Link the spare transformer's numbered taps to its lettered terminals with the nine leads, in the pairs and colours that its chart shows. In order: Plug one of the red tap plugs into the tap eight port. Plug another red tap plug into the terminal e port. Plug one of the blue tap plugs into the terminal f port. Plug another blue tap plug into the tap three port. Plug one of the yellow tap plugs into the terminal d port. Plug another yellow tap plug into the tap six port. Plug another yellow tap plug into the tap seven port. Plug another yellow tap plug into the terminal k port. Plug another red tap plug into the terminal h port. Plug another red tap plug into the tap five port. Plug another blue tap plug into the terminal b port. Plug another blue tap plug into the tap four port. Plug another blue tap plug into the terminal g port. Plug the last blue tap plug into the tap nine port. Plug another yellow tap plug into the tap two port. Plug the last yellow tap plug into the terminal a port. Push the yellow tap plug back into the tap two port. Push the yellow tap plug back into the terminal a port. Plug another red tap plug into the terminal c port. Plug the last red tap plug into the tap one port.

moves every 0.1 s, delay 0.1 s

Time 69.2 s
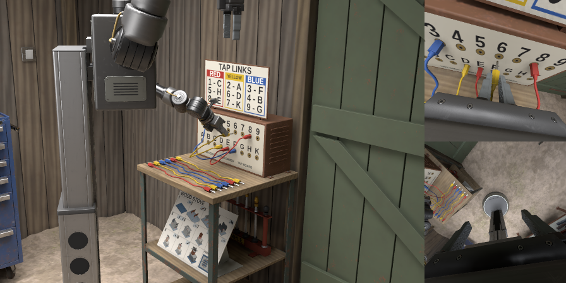C515 R516520637500600500520500402110e485436575 L518634787558564550565500424015e417573785

hold
hold
L500498500501500499500
L500497500503500498500
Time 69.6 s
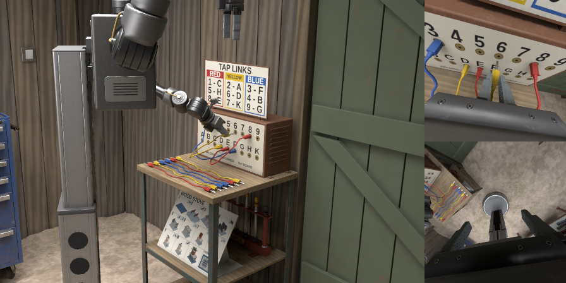C515 R515520637500600500520500402110e485436575 L518634787559564550565500424015e417573785

L501497501
L504498503501500499500
L506499505
L508500506
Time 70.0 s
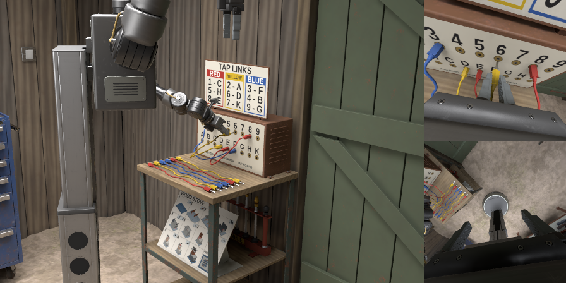C515 R515520637500600500520500402110e485436575 L520633788560562551565500424015e418573785

L510500509
L512500511
L513500512500500499500
L516499514
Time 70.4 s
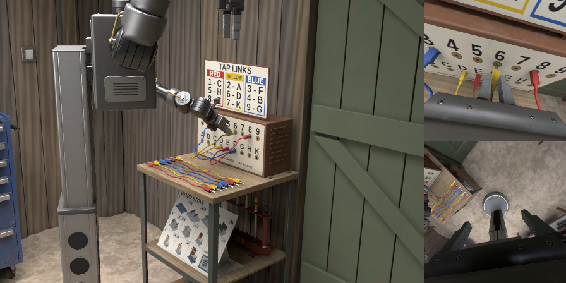C515 R515520636500600500520500402110e485436575 L523633790559563550564500424015e420574784

L519499518502499498500
L518500517
L515500514
L510500510501500498500
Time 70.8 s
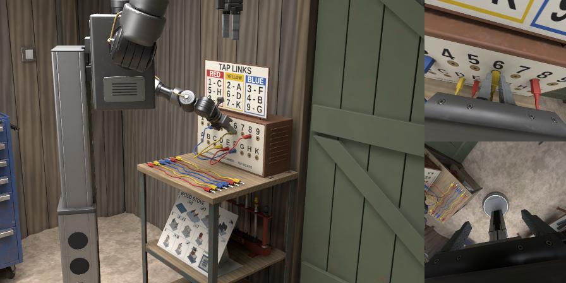C515 R515520636500600500521500402110e485436575 L527633794559562551565501424015e423575784

hold
hold
L511500511
L513500512
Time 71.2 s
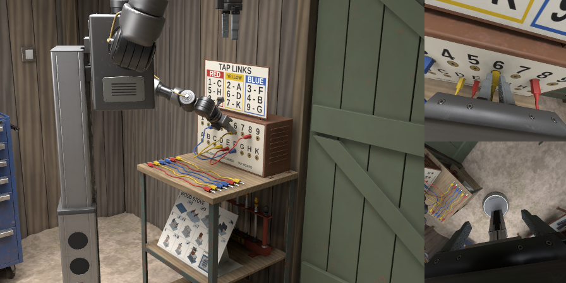C515 R514519636500600500520500402110e485436575 L527633794560562551565501424015e423575784

hold
L512500511
L506500506501500498500
L499500501500500499511
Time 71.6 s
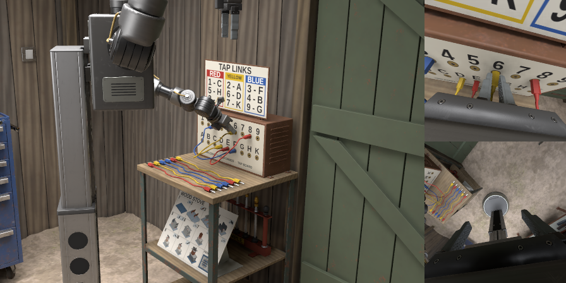C515 R514520636500600500520500402110e485436575 L527633794559562551565501424015e423575784

L498501499
hold
hold
R498499499 L497496498
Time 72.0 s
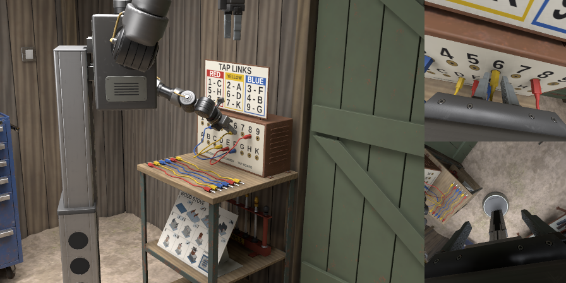C515 R516520637500600500520500402110e485436575 L527633794560562551565500424026e422575784

L490490493
L483483486
L478477477500501500500
L475476470500503500496
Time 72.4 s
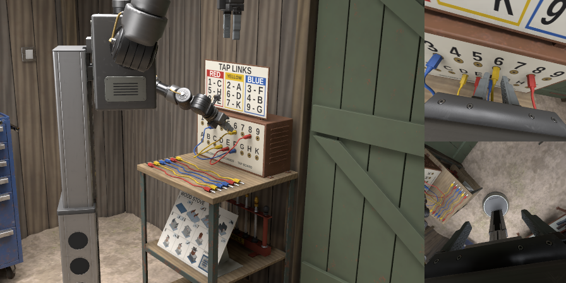C515 R516520637500600500520500402110e485436575 L520627788560562551564500423026e418570787

R499500498 L477484462500509500500
L481495454500516501491
L488508449499522502500
L493516449499525502496
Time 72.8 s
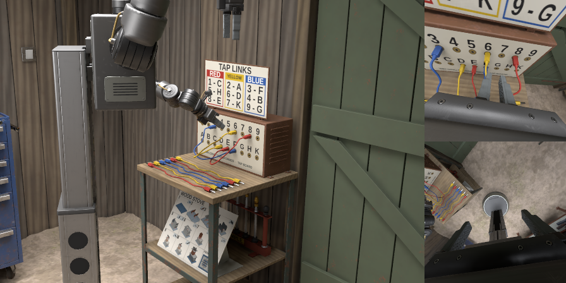C515 R515520637500600500520500402110e485436575 L512624771568563538548501412017e412566788

L496521452499527501500
L497523457499527500497
L497525465500527500500
L497527472500527501500
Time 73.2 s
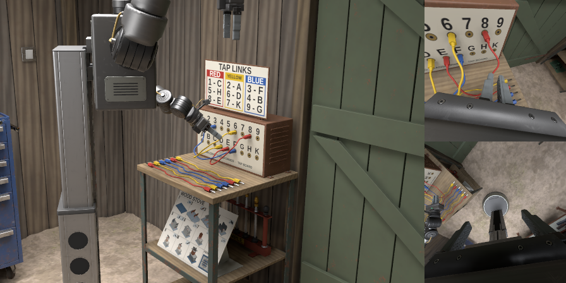C515 R515520637500600500520500402110e485436575 L511633753576564510512501401010e410567787

L498529478500528501500
L498531483500528501500
L498532487499527500500
L498531488499527500496
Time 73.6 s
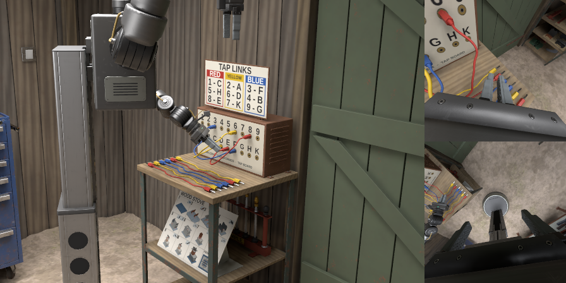C515 R515520637500600500520500402110e485436575 L510646745574564480474501403010e412568787

L499531489500527500500
L501530492500527501491
L510527501500525501500
L519522513500522501500
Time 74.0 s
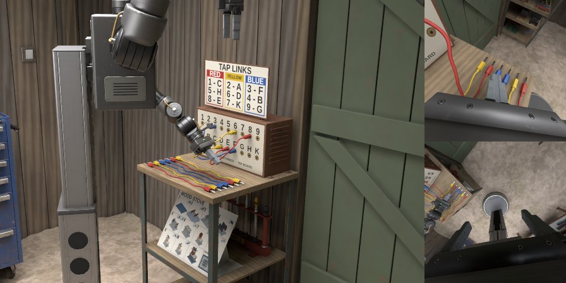C515 R515520637500600500520500402110e485436575 L511658743562564455440501420000e421572785

L528517524500517500500
L530513528500513500500
L524515520500508500500
L515518509500504501500
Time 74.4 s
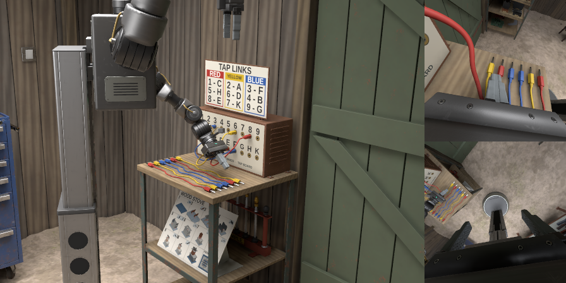C515 R516520637500600500520500402110e485436575 L522665752552564443426501433000e439576781

L505514502
L502506501
hold
L500500500
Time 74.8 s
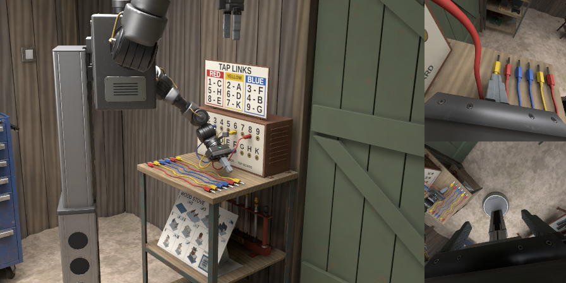C515 R515520637500600500520500402110e485436575 L524668752551564443425500434000e443578779

hold
hold
L505502494500500500526
L510503488
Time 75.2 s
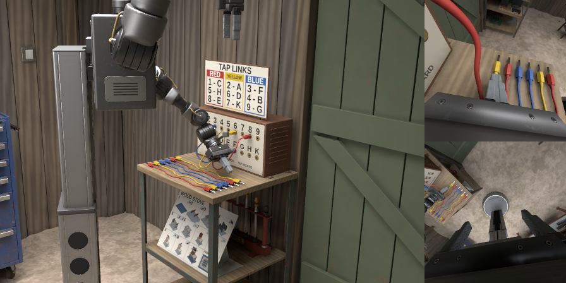C515 R515520637500600500520500402110e485436575 L524668752551565443425500434000e443579779

L513504484
L512505485
L510508488
L507511490
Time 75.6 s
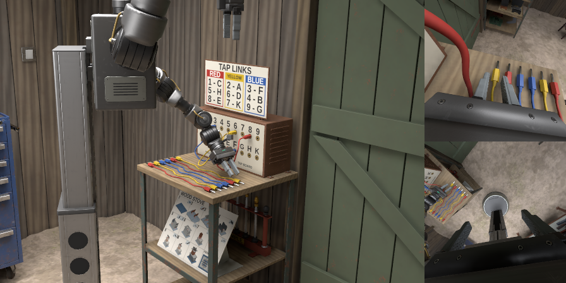C515 R515520637500600500520500402110e485436575 L529671746551565443425500434026e447581775

L504514494
L502514497
L501509499
L501503499500500499474
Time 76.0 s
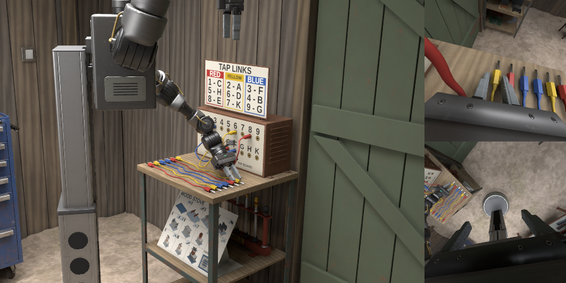C515 R515520637500600500520500402110e485436575 L530676744551564443425500434026e451584771

L500501500
L500500500500500500500
L500500500
L500498500
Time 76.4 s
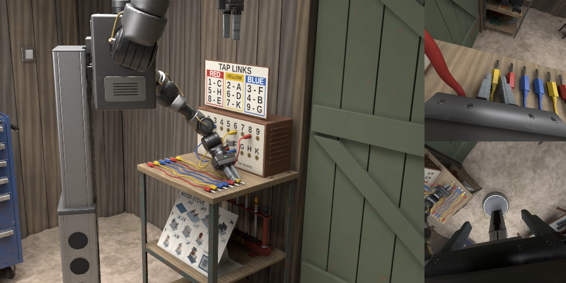C515 R515520637500600500520500402110e485436575 L530676744551564443425501434017e451585771

L500488500
L498476498500499500500
L487470489500494500500
L475470480500489500500
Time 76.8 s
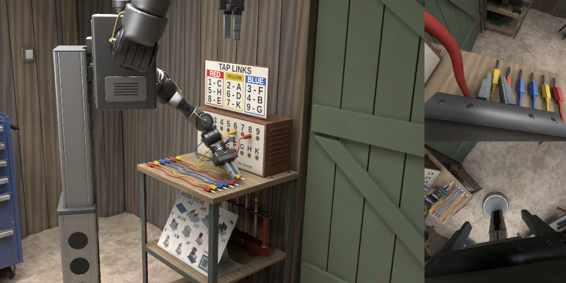C515 R516520637500600500520500402110e485436575 L529668743552565445427500431017e443581777

L468466476499483499500
L468461479499480499500
L475455492499479499500
L485450507499479499500
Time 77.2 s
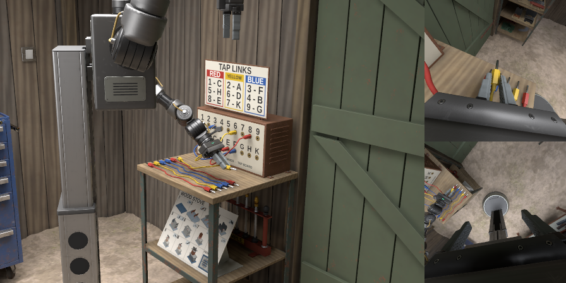C515 R515520637500600500520500402110e485436575 L516653736565564460448501415017e422574784

L494450519499478500500
L497453524500476500500
L499462526500474500500
L499474525500473499500
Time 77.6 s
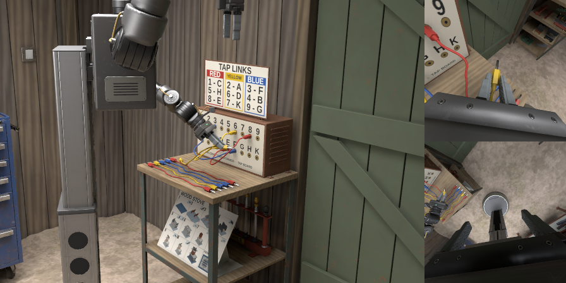C515 R516520637500600500520500402110e485436575 L514634745575564484479500402017e414563790

L501483525500473499500
L502487525500472500500
L502489524500472500500
L502490523500472500500
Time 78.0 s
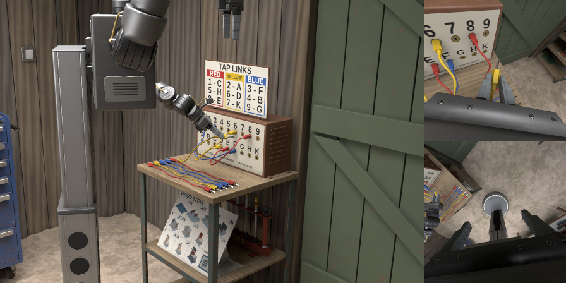C515 R515520637500600500520500402110e485436575 L514628755576564513518500402017e413566788

L501490524500472500500
L502490524501472500500
L505495526501474500500
L510502528500477500500
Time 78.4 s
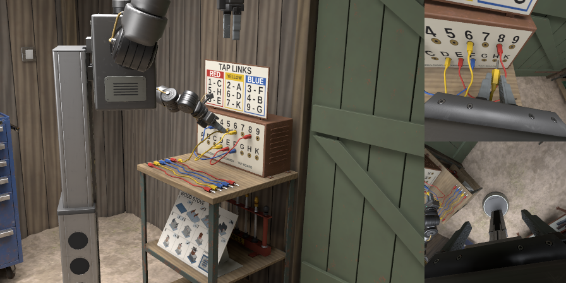C515 R515520637500600500520500402110e485436575 L515624765565564541554500416017e415576782

L518512528500485500500
L523520525501493500500
L522523521e507520484
L518520515500500500500e506516487
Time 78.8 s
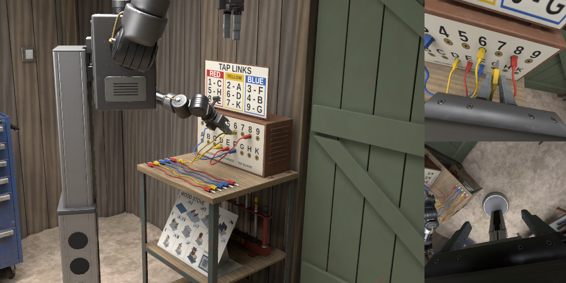C515 R516520637500600500520500402110e485436575 L523631776558564550565500424017e420585776

L510512508
L504504503
hold
hold
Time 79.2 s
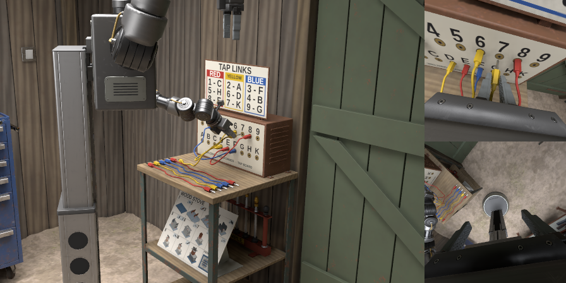C515 R515520637500600500520500402110e485436575 L526634778559564550565500424017e421587774

hold
L503500501
L506500503
L508500505
L509500506
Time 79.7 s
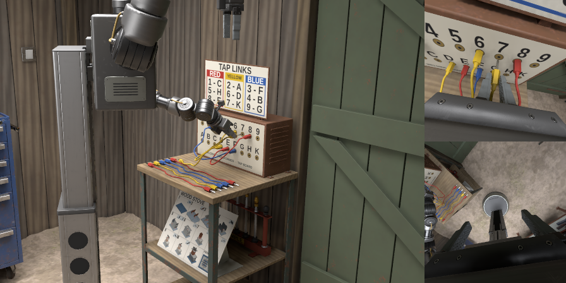C515 R515520637500600500520500402110e485436575 L527634779559564550565500424017e422588774

L511500508
L513499510
L513499511
L514499512501501499500
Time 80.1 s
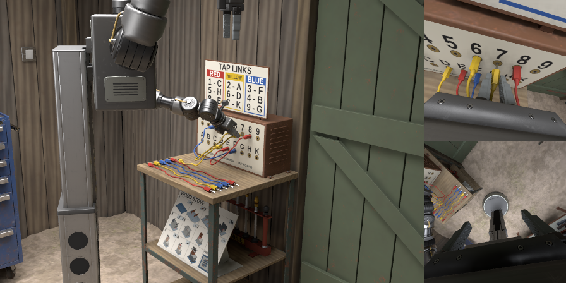C515 R515520637500600500520500402110e485436575 L531635782558564550565500424017e425589773

L516499513
L518499516502500498500
L515500513
hold
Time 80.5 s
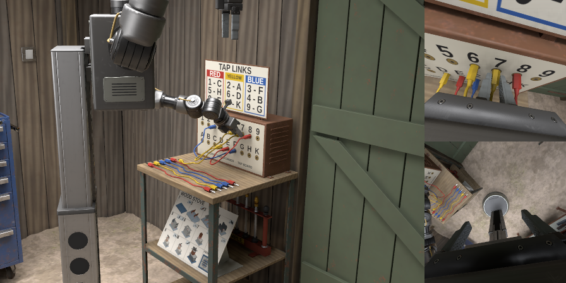C515 R515520636500600500521500402110e485436575 L534634785558564550565501424017e427590772

hold
hold
L512500510
L513500511501500497500
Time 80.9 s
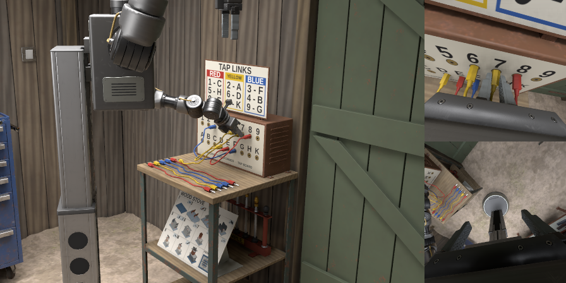C515 R514520636500600500520500402110e485436575 L534634785558564550565501424016e428590772

hold
L512500510
L506500505500500498500
L500500500499500499510
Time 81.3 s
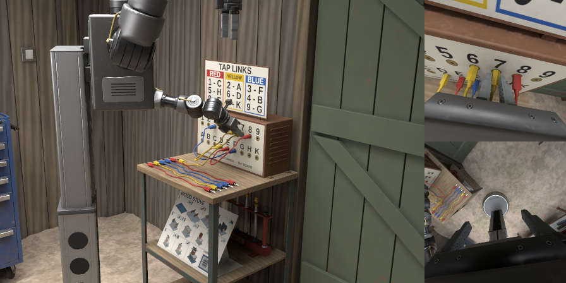C515 R514519636500600500520500402110e485436575 L535634785558564550565501424016e427589772

L499500498
hold
hold
L496497498
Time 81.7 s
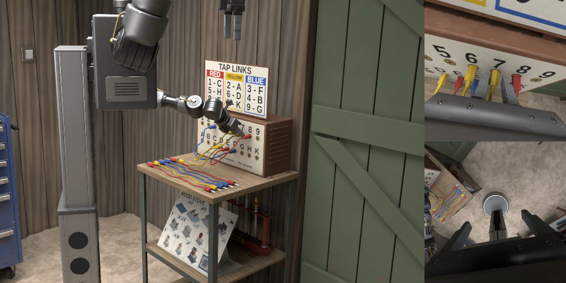C515 R516520637500600500520500402110e485436575 L535635784558564550565500424026e427589773

L490490493
L482483487e485496504
L475476481500499500500e481494505
L469474480499496501496
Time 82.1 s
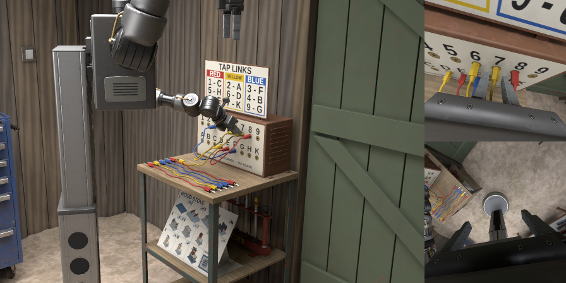C515 R516520637500600500520500402110e485436575 L529630781559564550565500424026e421588774

L459480488497489502500
L452491500495483502493
L448503511494477503500
L448509517493474504497
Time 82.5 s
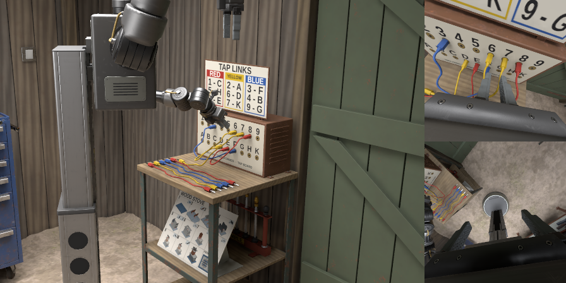C515 R515520636500600500520500402110e485436575 L512623777548568555576498436019e412586774

L449512520493473504500
L449514519492473504496
L449516519493473504500e481505490
L449520518495473504497e484501495
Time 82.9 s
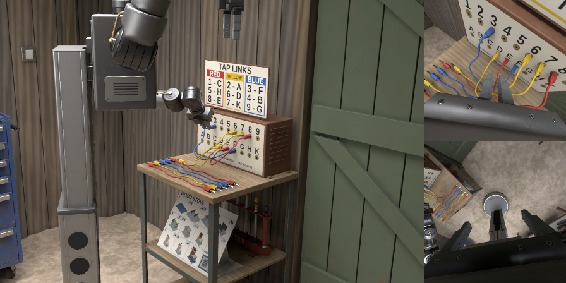C515 R516520637500600500520500402110e485436575 L492628785523576561595497468012e403591768

L453526517498473503500e488495502
L457535516500474502500e492495502
L463542514502476502500e499495504
L469546511504478502497e506499503
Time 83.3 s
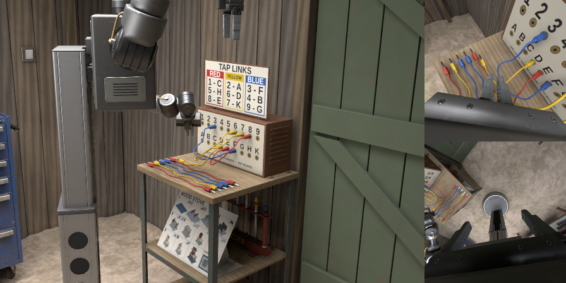C515 R515520637500600500520500402110e485436575 L473640792498578562600500503009e399589769

L476547510506479501500
L485544512508480502500
L503535517510481503500
L519524520510484504500
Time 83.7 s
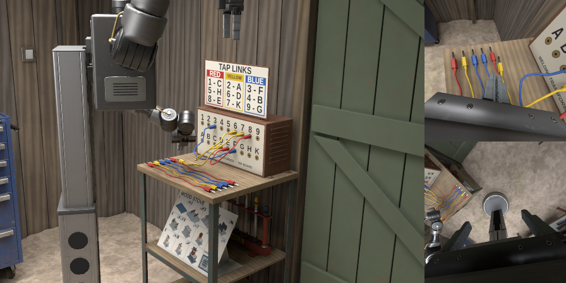C515 R515520637500600500520500402110e485436575 L465659797477572566595501532002e409592768

L520521517508489503500
L511521511
L502514505501499500500
L499506501
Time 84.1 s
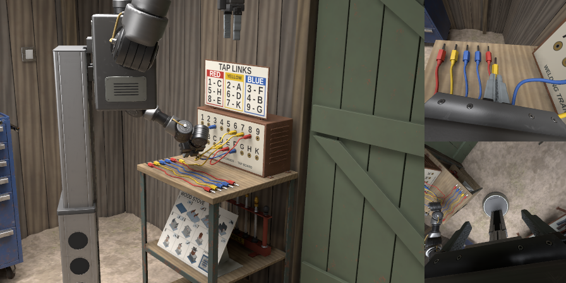C515 R516520637500600500520500402110e485436575 L471668803465564568589500545002e422597765

hold
L500500500500500500500
hold
L501500500
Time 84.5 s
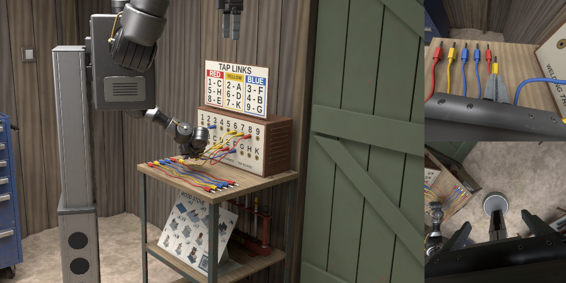C515 R515520637500600500520500402110e485436575 L471668804465564569589500545002e422597765

L500500501500499500524
L498501507500494500500
L496503513500489500500
L494505515500491500500
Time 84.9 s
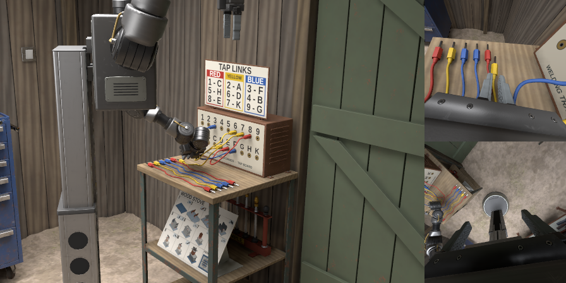C515 R515520637500600500520500402110e485436575 L470669805462564567587500550026e424598763

L492506515
L492510512500499500500
L494513508
L497509504
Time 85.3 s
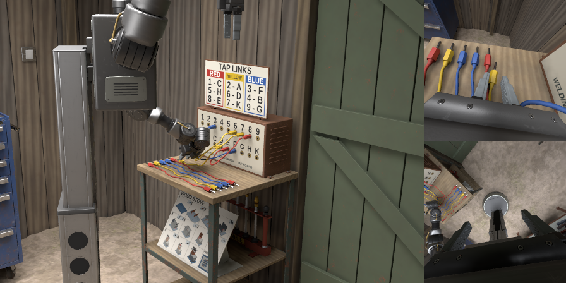C515 R516520637500600500520500402110e485436575 L468672811457564564583501555026e425599762

L500503502
L505501504
L510501506
L508501505
